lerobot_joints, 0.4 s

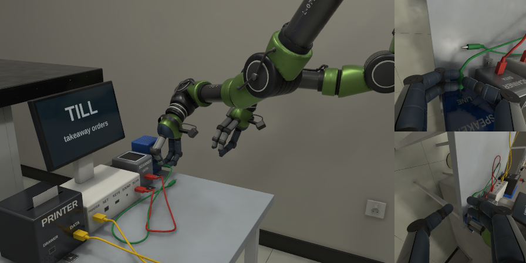R joints -37 24 67 3 -79 -73, 504 218 72, -12 72 -68, -36 61 71, 25, tips 0 -22 145, 12 20 147, -12 20 147. L joints 3 28 50 -55 -103 -67, 560 381 30, -14 31 -94, -42 84 34, 3, tips 0 11 127, 12 -10 130, -12 -9 130. Torso joints 772. Base. Camera -315 825 461, 80 -51 -31, -54 -84 0
{"right_j1.pos": -37.1, "right_j2.pos": 24.1, "right_j3.pos": 66.8, "right_j4.pos": 2.5, "right_j5.pos": -79.0, "right_j6.pos": -73.2, "right_grip.pos": 20, "right_thumb_x.pos": 0.0, "right_thumb_y.pos": -21.8, "right_thumb_z.pos": 145.5, "right_index_x.pos": 11.5, "right_index_y.pos": 20.5, "right_index_z.pos": 146.8, "right_middle_x.pos": -11.5, "right_middle_y.pos": 20.3, "right_middle_z.pos": 146.8, "left_j1.pos": 3.2, "left_j2.pos": 28.4, "left_j3.pos": 50.1, "left_j4.pos": -55.1, "left_j5.pos": -103.0, "left_j6.pos": -67.4, "left_grip.pos": 2, "left_thumb_x.pos": 0.0, "left_thumb_y.pos": 10.5, "left_thumb_z.pos": 127.4, "left_index_x.pos": 11.5, "left_index_y.pos": -9.6, "left_index_z.pos": 130.2, "left_middle_x.pos": -11.5, "left_middle_y.pos": -9.1, "left_middle_z.pos": 130.1, "t1.pos": 772.4, "forward.pos": 0.0, "left.pos": 0.0, "turn_left.pos": 0.0}

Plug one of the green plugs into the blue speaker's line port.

{"right_j1.pos": -37.1, "right_j2.pos": 24.2, "right_j3.pos": 66.7, "right_j4.pos": 2.5, "right_j5.pos": -78.9, "right_j6.pos": -73.2, "right_grip.pos": 20, "right_thumb_x.pos": 0.0, "right_thumb_y.pos": -21.1, "right_thumb_z.pos": 145.4, "right_index_x.pos": 11.5, "right_index_y.pos": 20.0, "right_index_z.pos": 146.7, "right_middle_x.pos": -11.5, "right_middle_y.pos": 20.3, "right_middle_z.pos": 146.8, "left_j1.pos": 3.5, "left_j2.pos": 29.6, "left_j3.pos": 48.3, "left_j4.pos": -55.1, "left_j5.pos": -102.4, "left_j6.pos": -67.0, "left_grip.pos": 0, "left_thumb_x.pos": 0.0, "left_thumb_y.pos": 1.9, "left_thumb_z.pos": 122.3, "left_index_x.pos": 11.5, "left_index_y.pos": -1.1, "left_index_z.pos": 125.6, "left_middle_x.pos": -11.5, "left_middle_y.pos": -1.9, "left_middle_z.pos": 125.9, "t1.pos": 772.4, "forward.pos": 0.1, "left.pos": 0.2, "turn_left.pos": 0.0}
